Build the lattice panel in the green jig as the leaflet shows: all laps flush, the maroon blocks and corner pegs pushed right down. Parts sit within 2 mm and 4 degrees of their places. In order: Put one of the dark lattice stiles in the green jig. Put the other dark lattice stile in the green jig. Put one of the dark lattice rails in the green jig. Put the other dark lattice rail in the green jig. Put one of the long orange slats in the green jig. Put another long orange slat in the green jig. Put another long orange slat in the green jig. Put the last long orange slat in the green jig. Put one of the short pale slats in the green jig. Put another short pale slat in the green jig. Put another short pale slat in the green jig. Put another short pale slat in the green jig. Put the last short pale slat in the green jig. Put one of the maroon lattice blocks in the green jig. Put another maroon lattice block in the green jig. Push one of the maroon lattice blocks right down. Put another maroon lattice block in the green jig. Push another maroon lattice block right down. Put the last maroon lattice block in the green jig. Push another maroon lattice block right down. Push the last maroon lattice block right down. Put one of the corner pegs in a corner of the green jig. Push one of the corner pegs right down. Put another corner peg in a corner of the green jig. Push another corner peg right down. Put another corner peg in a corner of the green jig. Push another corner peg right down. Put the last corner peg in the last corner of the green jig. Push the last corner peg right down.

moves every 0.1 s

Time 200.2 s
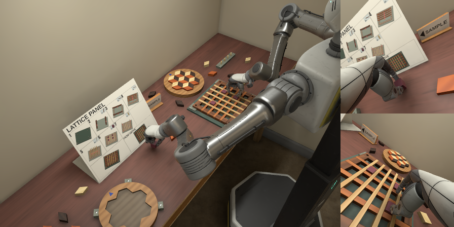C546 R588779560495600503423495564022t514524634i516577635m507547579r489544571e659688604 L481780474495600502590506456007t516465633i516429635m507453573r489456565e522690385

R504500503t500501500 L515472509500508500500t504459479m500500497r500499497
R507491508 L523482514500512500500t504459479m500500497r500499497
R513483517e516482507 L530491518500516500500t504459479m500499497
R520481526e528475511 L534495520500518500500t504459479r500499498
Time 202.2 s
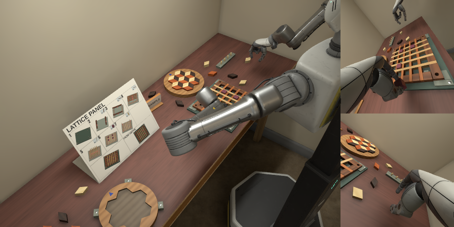C546 R627760615496600504423494564021t514525634i516577635m507547580r489544572e721659605 L552772519501600504477504403008t516464633i516429635m507451568r489453560e509700415

L535499521500519500500t503460480
L535499521500519499500t503460480e492501544
L533500520500518499500t503460480
L530501519500517499500t503460480
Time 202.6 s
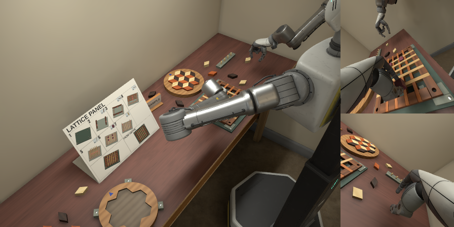C546 R627760615496600504423494564021t514525634i516577635m507547580r489544572e721659605 L567772528502600504450504413008t516464633i516429635m507451568r489453560e506702433

L524503514500513499500t503460480
L516506509500508500500t503460480
L508507504500505500500t503460480
L503507500t502460479
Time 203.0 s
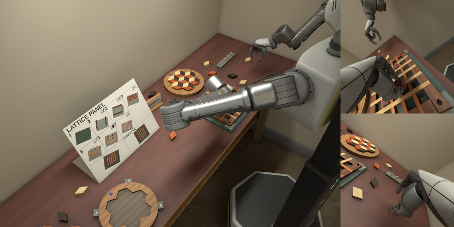C546 R627760615496600504423494564021t514525634i516577635m507547580r489544572e721659605 L574775533502600503438504422008t516464633i516429635m507451568r489453560e506704444

L501504499t502460479
Lt502460480
Lt502460480
Lt502460479i509546474
Lt502460479
Lt502460479
L500500499t502460480
